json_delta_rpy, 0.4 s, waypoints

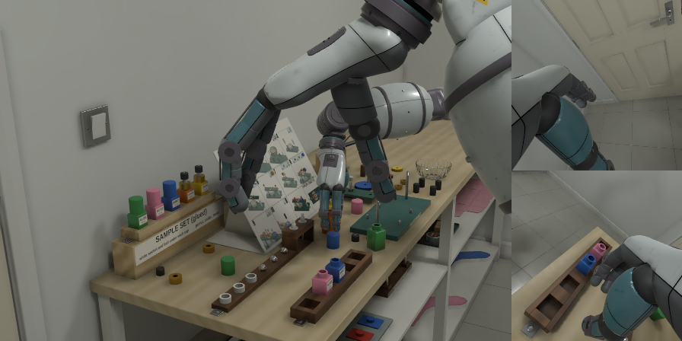R 595 -470 124, -2 0 -100, 30 96 -1, 49, tips 21 23 153, 33 93 154, 9 93 155. L 699 397 518, 0 0 -100, -100 0 0, 119, tips 21 14 152, 30 -130 154, 6 -130 154. Base. Camera 731 994 733, 4 -95 -31, -100 -3 -3

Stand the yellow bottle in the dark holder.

{"right": {"position": {"x": -5.6, "y": -66.6, "z": -1.8}, "rotation": {"roll": 0.3, "pitch": -0.7, "yaw": -40.8}, "grip": 0.42, "thumb": {"thumb_x": 0.1, "thumb_y": -0.3, "thumb_z": 0.0}, "index": {"index_x": 0.0, "index_y": 0.1, "index_z": 0.0}, "middle": {"middle_x": 0.0, "middle_y": 0.1, "middle_z": 0.0}}, "left": {"position": {"x": 0.0, "y": 0.1, "z": -0.3}, "rotation": {"roll": 0.1, "pitch": 0.0, "yaw": 0.0}}, "base": {"forward": 0.0, "left": -0.1, "turn_left": 0.0}}
